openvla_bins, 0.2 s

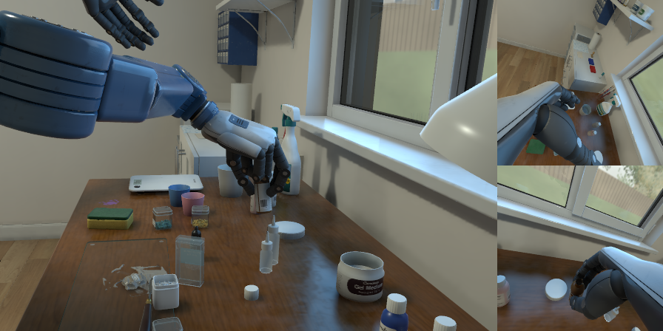R 28 46 994, 19 87 45, 97 -8 -24, 26, tips 21 42 177, 34 91 178, 8 88 178, -14 59 80, -31 59 72. L -221 -342 1043, 79 60 12, 28 -19 -94, 136, tips 21 15 175, 30 -148 177, 6 -149 178, -18 -150 173, -40 -147 146. Camera 397, 4 -97 -23

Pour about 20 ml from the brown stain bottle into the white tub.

150 131 101 109 109 117 21 128 129 128 128 128 128 128 128 128 128 128 128 128 128 128 128 128 128 128 128 128 255 128 128 128 128 128 128 128 128 128 128 128 128 128 128 128
